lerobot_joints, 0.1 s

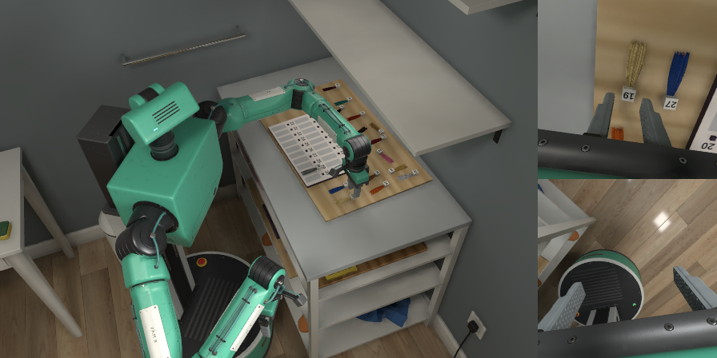R joints 47 51 -42 132 77 -116 67, 425 -254 104, 1 -1 -100, -1 -100 1, 110. L joints 67 54 -70 106 78 -95 -94, 563 297 54, 1 0 -100, -60 80 0, 32. Torso joints 546. Base. Camera 689 -875 1389, -24 64 -73, 96 28 -7
{"right_j1.pos": 46.7, "right_j2.pos": 51.3, "right_j3.pos": -41.5, "right_j4.pos": 132.2, "right_j5.pos": 76.9, "right_j6.pos": -115.6, "right_j7.pos": 67.1, "right_grip.pos": 100, "left_j1.pos": 67.4, "left_j2.pos": 54.3, "left_j3.pos": -70.0, "left_j4.pos": 106.4, "left_j5.pos": 77.5, "left_j6.pos": -94.6, "left_j7.pos": -94.1, "left_grip.pos": 29, "t1.pos": 546.3, "forward.pos": 0.0, "left.pos": 0.0, "turn_left.pos": 0.0}

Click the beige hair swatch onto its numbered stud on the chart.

{"right_j1.pos": 46.7, "right_j2.pos": 51.3, "right_j3.pos": -41.5, "right_j4.pos": 132.2, "right_j5.pos": 76.9, "right_j6.pos": -115.6, "right_j7.pos": 67.1, "right_grip.pos": 100, "left_j1.pos": 66.8, "left_j2.pos": 54.2, "left_j3.pos": -70.4, "left_j4.pos": 106.5, "left_j5.pos": 76.5, "left_j6.pos": -94.0, "left_j7.pos": -94.4, "left_grip.pos": 29, "t1.pos": 546.3, "forward.pos": 0.0, "left.pos": 0.1, "turn_left.pos": 0.0}
